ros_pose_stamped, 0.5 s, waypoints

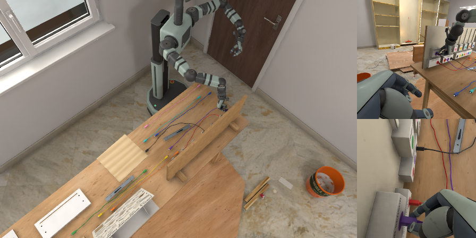R 662 -293 142, 76 14 -64, -46 -57 -68, 0, tips 6 33 103, 13 50 107, 5 38 53, -9 36 47. L 489 192 223, -39 -68 -62, -87 50 0, 14, tips 13 -20 105, 13 -58 106, 5 -36 63, -8 -34 55. Base. Camera 766 -1427 1892, -20 44 -88, 88 48 5
right_pose: {position: {x: 0.6615, y: -0.2935, z: 0.1425}, orientation: {x: -0.816, y: 0.390, z: -0.344, w: 0.252}}
right_gripper: {position: 0.0000}
right_thumb: {thumb_x: 0.0062, thumb_y: 0.0329, thumb_z: 0.1035}
right_index: {index_x: 0.0129, index_y: 0.0502, index_z: 0.1067}
right_middle: {middle_x: 0.0052, middle_y: 0.0379, middle_z: 0.0529}
right_ring: {ring_x: -0.0085, ring_y: 0.0358, ring_z: 0.0467}
left_pose: {position: {x: 0.4889, y: 0.1918, z: 0.2228}, orientation: {x: 0.449, y: -0.779, z: 0.221, w: 0.378}}
left_gripper: {position: 0.0144}
left_thumb: {thumb_x: 0.0128, thumb_y: -0.0201, thumb_z: 0.1046}
left_index: {index_x: 0.0129, index_y: -0.0579, index_z: 0.1057}
left_middle: {middle_x: 0.0050, middle_y: -0.0363, middle_z: 0.0627}
left_ring: {ring_x: -0.0085, ring_y: -0.0338, ring_z: 0.0555}
base: {forward: 0.0000, left: 0.0000, turn_left: 0.000}

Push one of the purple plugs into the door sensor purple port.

right_pose: {position: {x: 0.6561, y: -0.2945, z: 0.1489}, orientation: {x: -0.813, y: 0.388, z: -0.349, w: 0.257}}
right_gripper: {position: 0.0022}
right_thumb: {thumb_x: 0.0065, thumb_y: 0.0297, thumb_z: 0.1031}
right_index: {index_x: 0.0127, index_y: 0.0533, index_z: 0.1060}
right_ring: {ring_x: -0.0085, ring_y: 0.0354, ring_z: 0.0474}
left_pose: {position: {x: 0.4908, y: 0.1917, z: 0.2218}, orientation: {x: 0.450, y: -0.779, z: 0.220, w: 0.378}}
left_thumb: {thumb_x: 0.0130, thumb_y: -0.0200, thumb_z: 0.1047}
left_index: {index_x: 0.0128, index_y: -0.0580, index_z: 0.1055}
left_middle: {middle_x: 0.0054, middle_y: -0.0363, middle_z: 0.0624}
left_ring: {ring_x: -0.0085, ring_y: -0.0335, ring_z: 0.0557}
base: {forward: 0.0004, left: 0.0000, turn_left: 0.001}
